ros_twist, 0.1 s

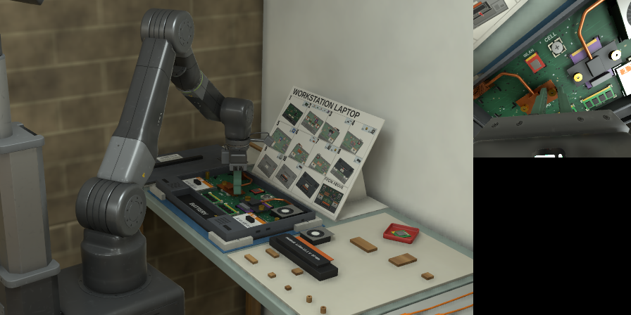R 551 182 41, 0 0 -100, -58 -81 0, 20. Base. Camera -621 -1328 827, 58 74 -34, 79 -61 1

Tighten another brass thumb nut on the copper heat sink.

twist: {linear: {x: 0.004, y: 0.000, z: 0.001}, angular: {x: 0.04, y: -0.02, z: 2.07}}
gripper: {position: 0.020}
cmd_vel: {linear: {x: 0.000, y: 0.000}, angular: {z: 0.00}}
